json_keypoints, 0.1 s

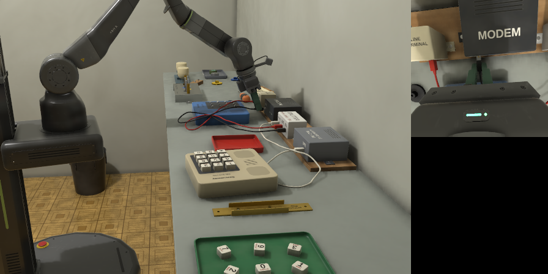R 734 -85 844, 34 -8 -94, -22 -98 0, 11. Base. Camera 75 -1427 1242, 30 89 -33, 95 -32 0
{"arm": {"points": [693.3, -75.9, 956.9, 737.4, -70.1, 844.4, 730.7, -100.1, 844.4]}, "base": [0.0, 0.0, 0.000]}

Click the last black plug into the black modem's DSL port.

{"arm": {"points": [696.4, -76.9, 956.9, 739.7, -76.5, 844.5, 735.2, -96.0, 844.5]}, "base": [0.1, 0.0, 0.000]}
